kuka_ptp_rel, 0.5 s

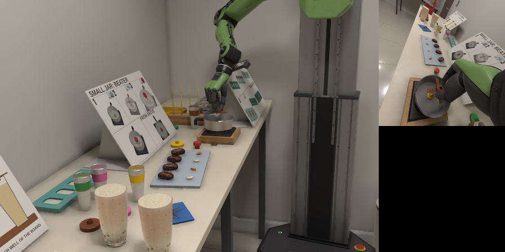R joints -46 53 123 -46 69, 284 -351 123, 2 3 -100, 94 -33 1, 7, tips 15 31 124, 16 62 125, 7 44 63, -10 42 56. Torso joints 904. Base. Camera 1714 226 510, -86 -42 -28, -43 90 -5

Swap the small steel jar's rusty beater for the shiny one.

PTP_REL {A1 -10.08, A2 27.74, A3 -6.43, A4 25.37, A5 19.29}
GRIP(0.0)
SET_middle({middle_x 0.1, middle_y 1.0, middle_z -0.6})
SET_ring({ring_x 0.0, ring_y 1.0, ring_z -0.3})
